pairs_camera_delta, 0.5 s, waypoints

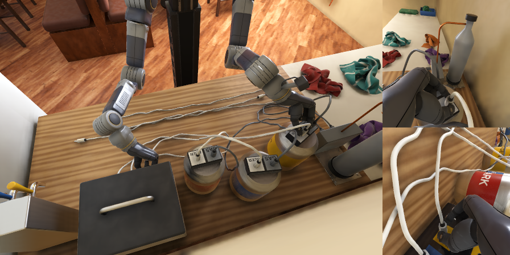R -157 177 688, 2 98 18, 92 -9 39, 3, tips 16 34 124, 16 59 125, 7 45 63, -10 43 55, -22 42 51. L 349 8 590, 24 92 30, -92 32 -24, 4, tips 14 -33 124, 16 -59 126, 7 -45 62, -10 -43 55, -22 -42 51. Base. Camera 736, 0 -52 -85

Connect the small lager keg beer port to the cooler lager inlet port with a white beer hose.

R: position x=+0 y=+5 z=+2 rotation rx=+0.1 ry=+0.0 rz=-0.1 grip=-3 thumb thumb_x=+2 thumb_y=+29 thumb_z=-13 index index_x=+6 index_y=-29 index_z=-15 middle middle_x=+0 middle_y=+0 middle_z=+0 ring ring_x=+0 ring_y=+0 ring_z=+0 little little_x=+1 little_y=+0 little_z=+0 | L: position x=+6 y=-2 z=+3 rotation rx=+0.1 ry=-0.1 rz=+0.1 grip=-4 thumb thumb_x=+5 thumb_y=-28 thumb_z=-12 index index_x=+5 index_y=+26 index_z=-12 middle middle_x=+0 middle_y=+0 middle_z=+1 ring ring_x=+0 ring_y=+0 ring_z=+0 little little_x=+1 little_y=+1 little_z=+1 | base forward=+0 left=+0 turn_left=+0.0
